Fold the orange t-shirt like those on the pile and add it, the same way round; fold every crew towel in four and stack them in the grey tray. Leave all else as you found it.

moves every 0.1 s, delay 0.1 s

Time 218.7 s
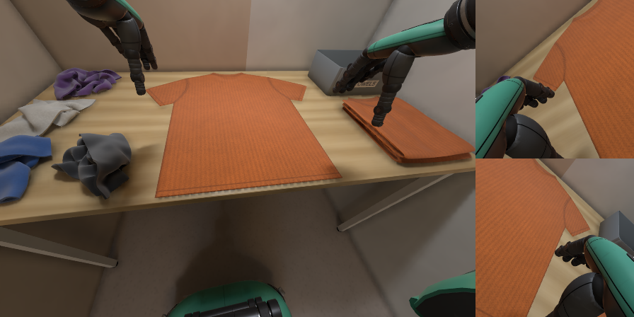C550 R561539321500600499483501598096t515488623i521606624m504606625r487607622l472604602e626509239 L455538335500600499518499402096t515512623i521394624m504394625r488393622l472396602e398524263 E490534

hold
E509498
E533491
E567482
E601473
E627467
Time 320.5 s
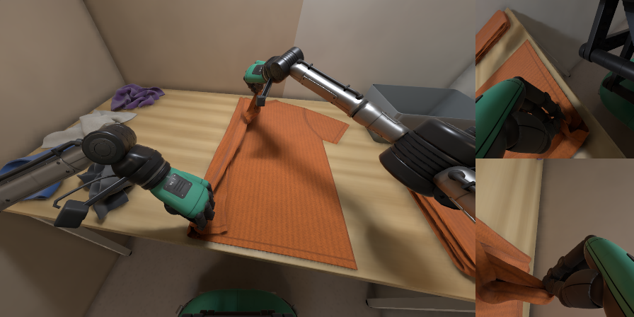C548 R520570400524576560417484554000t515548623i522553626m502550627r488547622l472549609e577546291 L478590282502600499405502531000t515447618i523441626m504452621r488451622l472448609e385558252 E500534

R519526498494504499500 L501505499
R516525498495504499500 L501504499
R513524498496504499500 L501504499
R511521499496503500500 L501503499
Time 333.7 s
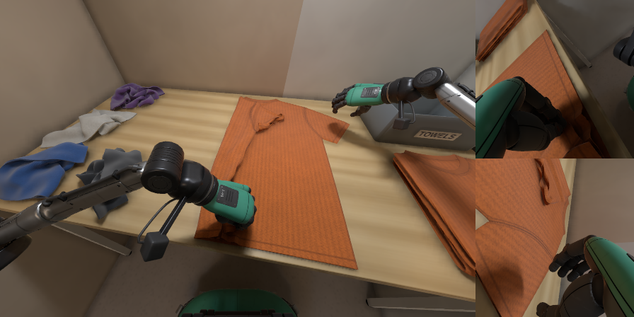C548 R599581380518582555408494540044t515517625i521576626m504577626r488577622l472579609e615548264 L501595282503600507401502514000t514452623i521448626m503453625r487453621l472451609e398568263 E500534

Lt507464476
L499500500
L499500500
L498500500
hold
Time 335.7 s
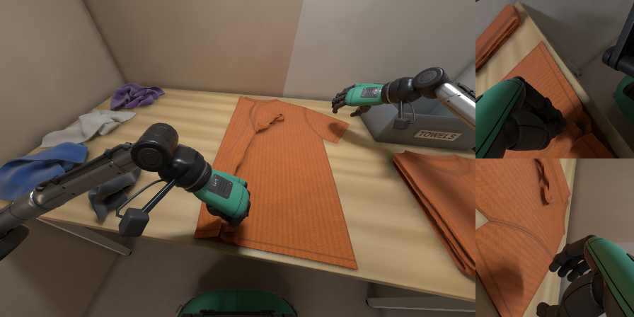C548 R599581380518582555408494540044t515517625i521576626m504577626r488577622l472579609e615548264 L497589282502600501403502525000t514451622i522448626m503453625r487453621l472451609e398566265 E500534

L499495499t500503500i500503499m500497500
Lt500494497i500508498m500501500
Lt500498498i500505498m500499500
Lt500500499i499503499
hold
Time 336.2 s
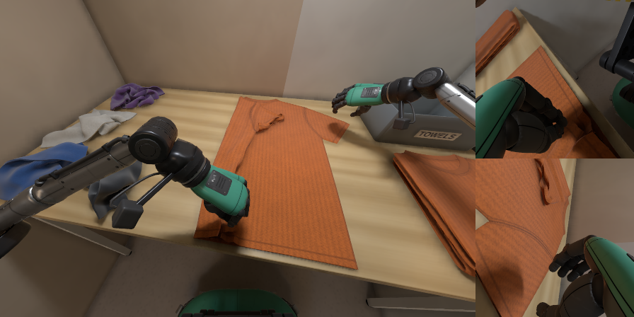C548 R599581380518582555408494540044t515517625i521576626m504577626r488577622l472579609e615548264 L496587282502600500404502528000t515454623i523447626m504452625r487449621l472447609e398565266 E500534

Rt500501500i500498500m500499500r500498500l500498500 Li499502500m499498501
R501500500t500506499i500496499m500498499 L504499499t499506501i500497501m499492502r500494501l499495501
R502501500500499500500t500502500i500498500m500498500 L509497498t499518502i501486502m499487502r500484501l499488501
R503502501 L519494496500499500500t500525501i500479501m498479501r500480501l499481500e515499513
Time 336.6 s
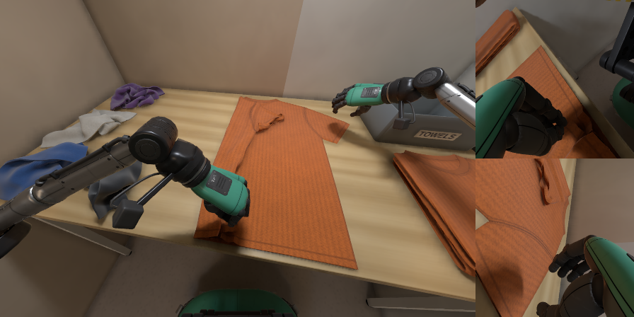C548 R600581380518582555408494540041t515519624i521574626m504576625r488576622l472577609e615548264 L497587282502600500404502528000t514457623i522447626m503449625r487448621l472446609e399565267 E500534

R505503503500498500500i500501500 L527493495500498500500t500521500i500481500m501486499r501487500l501482499e522500519
R507504504500498500500 L536492493500498500500i499488497m501487499r500490499e531501523
R509506504500497500500 L542492492500498500500t500504500i499495498l501494499
R509504505500497500500 L546492491500498500500
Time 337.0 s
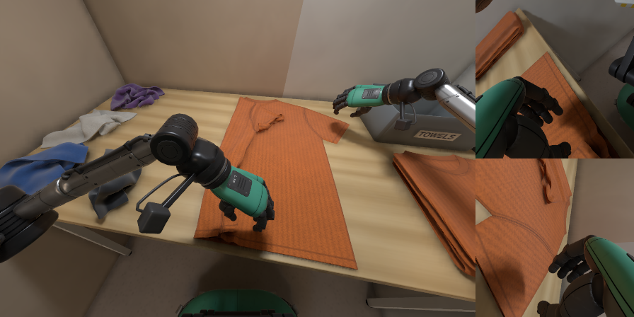C548 R602582382517582555407494537040t515519625i521574625m504575626r488575622l472577609e613549266 L507585280501600500403502526038t514481624i522427627m503430625r488429622l472425609e407566274 E500534

R509505504500497500500 L546495489500498500500r500499500
R508505504500497500500 L546497489500498499500t501499501i499501499
R508505504500497499500 L545499489500497499500
R508505505500497499500 L545502488
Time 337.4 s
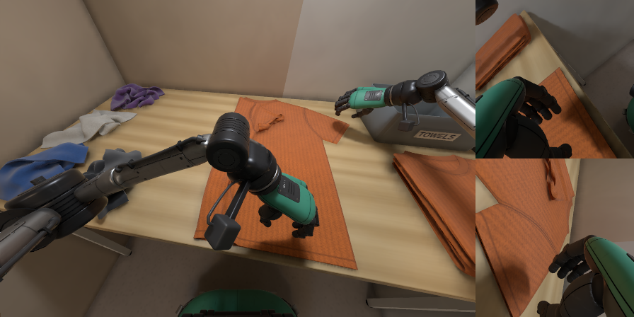C548 R605585383514582556406494533040t515519625i521574625m504575626r488575622l472577609e610549269 L526583276501600499403501524041t514482624i521425626m504425625r487425621l472423609e425566283 E500534

R509504505500498500500 L545504488501498499500
R509505504500498500500 L545507487501498499500
R508505504500497500500 L543509487500497499500
R507505503 L538510488
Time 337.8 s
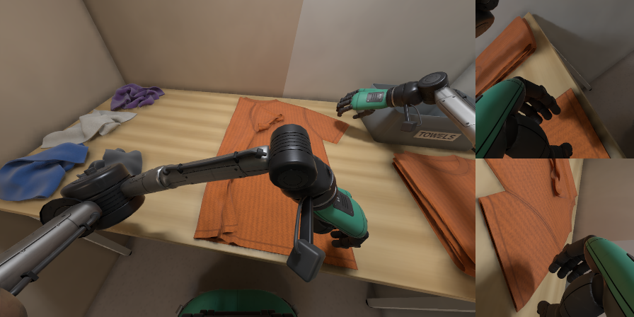C548 R608587386512582556405494530040t515519625i521574625m504575626r488575622l472577609e606549274 L544584271501600500402501521040t515481625i521426625m504425625r487425621l472423609e443566286 E500534

R505503503500498500500 L531509490500498499500
R504502502 L522508493e517497500
R502501501500499500500 L513505496e509494502
L506502498e503495502
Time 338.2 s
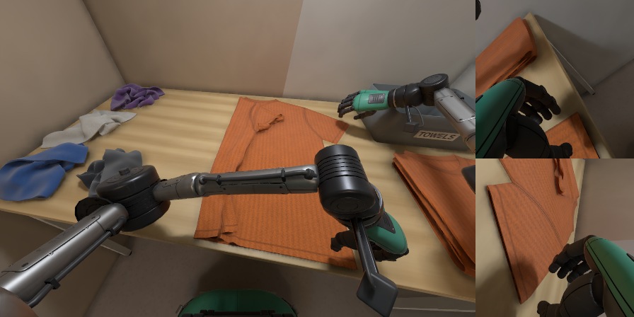C548 R611588387510582557404493527040t515519625i521574625m504575626r488575622l472577609e601546279 L557588267501600499402501518040t515481625i521426625m504425625r487425621l472423609e455566286 E500534

hold
hold
hold
R500499500500501500500 L500501500e498497502
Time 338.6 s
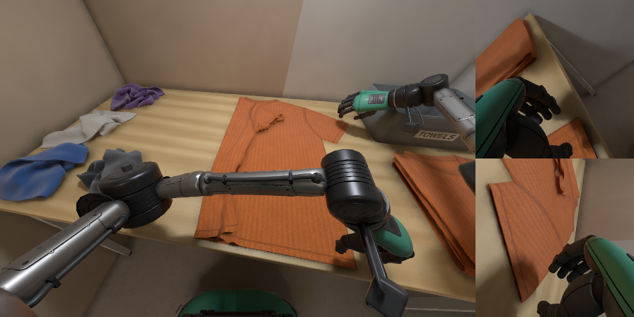C548 R611589387510582557404494526040t515519625i521574625m504575626r488575622l472577609e600546280 L559589267502600500402502518040t515481625i521426625m504425625r487425621l472423609e456565286 E500534

R500499500500503500500 Le497494503
R499500500500507499500 L499502499e497493504
R498500500500509499500 L499503499e496493504
R497500500500511500500 L498506498
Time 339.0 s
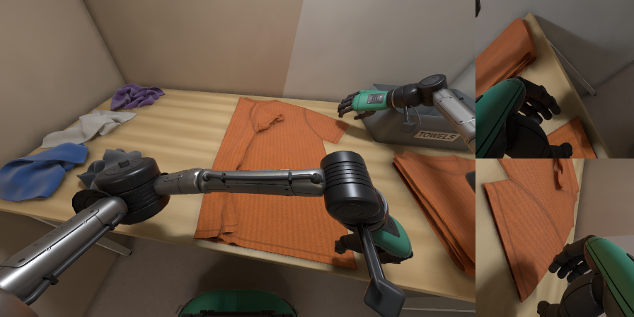C548 R611589387513582556405494531040t515519625i521574625m504575626r488575622l472577609e603548277 L559589267502600500402502518040t515481625i521426625m504425625r487425621l472423609e455563287 E500534

R498499501501512501500 L499505499
R497501501500512501500 L499506499
R498502501500512500500 L499506500
R498502501501512500500 L499506500
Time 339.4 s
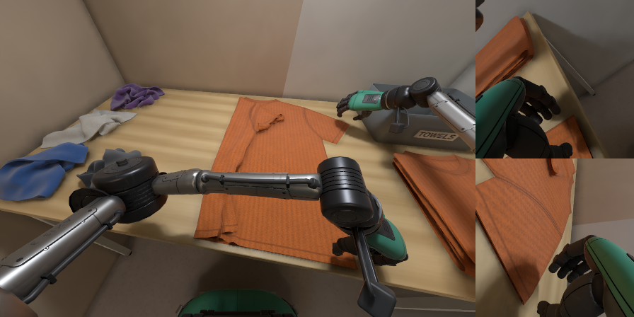C548 R610589387523582552412494548040t515519625i521574625m504575626r488575622l472577609e608550271 L559592266502600499402502518040t515481625i521426625m504425625r487425621l472423609e454562288 E500534

R498503500501512500500 L499505499
R498506500500509500500 L500505499
R499509500500506500500 L500505500
R500511500500503500500 L500504500
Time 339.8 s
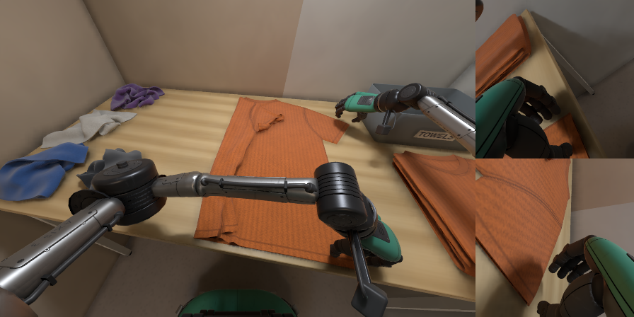C548 R610591387530582549420494559040t515519625i521574625m504575626r488575622l472577609e610551268 L558594266502600499402502518040t515481625i521426625m504425625r487425621l472423609e453564287 E500534

R500510499 L500502500
hold
R500501500
hold
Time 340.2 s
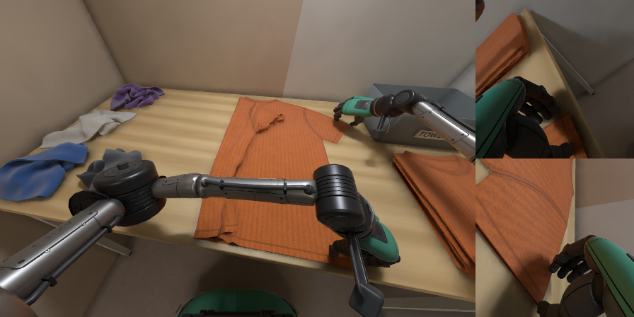C548 R610595387532582548421494562040t515519625i521574625m504575626r488575622l472577609e610552268 L558595266502600499402502518040t515481625i521426625m504425625r487425621l472423609e453564287 E500534

hold
R500502500 L500502500
R500504500 L500504500
R500506499 L500506500
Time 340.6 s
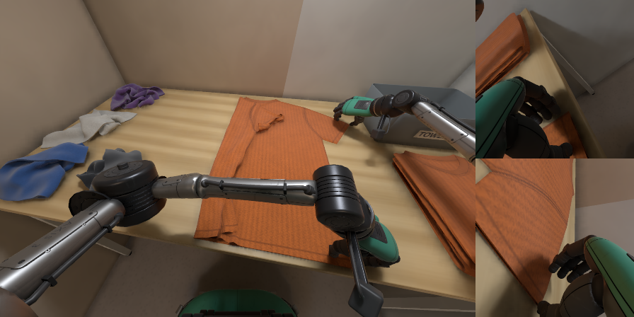C548 R610595387532582548421494562040t515519625i521574625m504575626r488575622l472577609e610552268 L558595266502600499402502518040t515481625i521426625m504425625r487425621l472423609e453564287 E500534

R499505499 L500505500
R500503500
hold
R500501500
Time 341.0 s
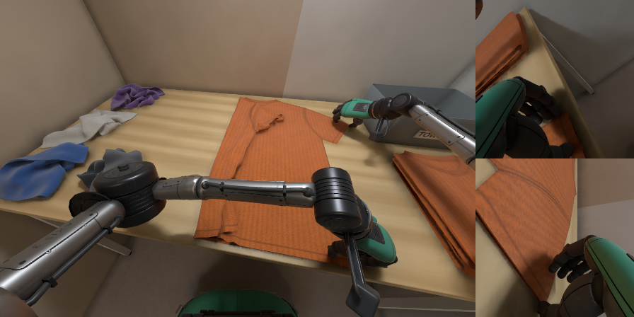C548 R610597388531582548421494562040t515519625i521574625m504575626r488575622l472577609e610553268 L559597266502600500402502518040t515481625i521426625m504425625r487425621l472423609e453565287 E500534

hold
Lt500499499
Rt501503500i501498500m500497500r500497500l500496500 L499503500t500496499i500502500m500503500r500502500l500504500
R499501501t501505500i500495500m500494500r500495500l500494500 Lt500495500i500504500m500505500r500505500l500506500
Rr500495500l500494500 L498502500m500505500l500506500
R498501502t500505500i500495500m500494500r500495500l501494500 L498502501i500504500m500505500r500505500l500506500
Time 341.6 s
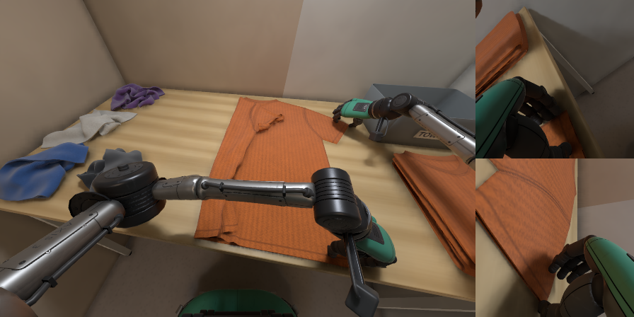C548 R610597387532582549421494562036t515521625i521573625m504572626r488572622l472574609e610553268 L558597266501600500402501518037t515480624i521428625m504428625r487427621l472426609e453565287 E500534

R499501502t500505500i501495500m500494500r500495500l501494500 L497502501t501495500i500504500m500505500r500505500l500505500
R498501502t500505500i501495500m500494500r500495500 L497502501i500504500m500505500l500505500
R499501502t500505500i500495500m500494500r500495500l500496500 Lt500495500i501504500m500505500r500505500l500505500
R499502502t500505500i500495500m500494500r500495500l500496500 L498502500t500496500i501504500m500505500r500505500l500505500
